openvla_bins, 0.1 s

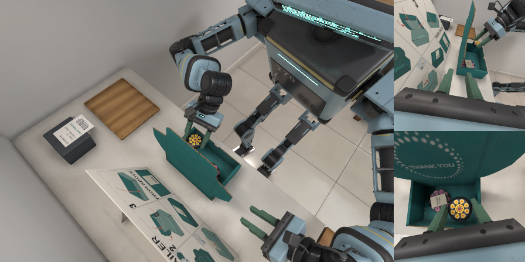R -7 30 786, -30 80 52, -86 -46 21, 54. L 137 221 608, -65 -29 70, 69 -61 39, 30. Base. Camera 811, 6 -50 -87

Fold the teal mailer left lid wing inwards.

130 129 128 128 128 128 103 128 128 128 128 128 128 69 128 128 128
